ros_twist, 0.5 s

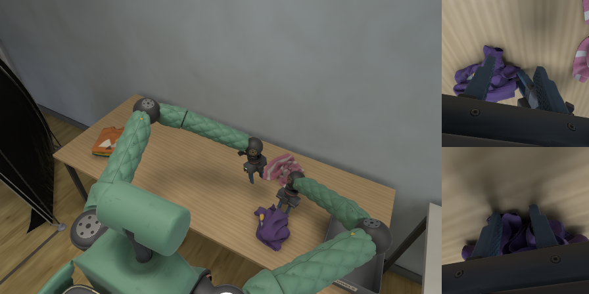R 768 -200 17, -35 7 -94, -21 -98 1, 36. L 778 -33 176, 0 -17 -98, 91 -40 7, 51. Base. Camera -149 -352 1332, 62 35 -70, 50 -86 1

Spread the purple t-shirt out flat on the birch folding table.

right_twist: {linear: {x: -0.005, y: 0.000, z: -0.007}, angular: {x: 0.01, y: 0.00, z: 0.00}}
right_gripper: {position: 0.030}
left_twist: {linear: {x: 0.000, y: 0.000, z: 0.000}, angular: {x: 0.00, y: 0.00, z: 0.00}}
left_gripper: {position: 0.051}
cmd_vel: {linear: {x: 0.000, y: 0.000}, angular: {z: 0.000}}
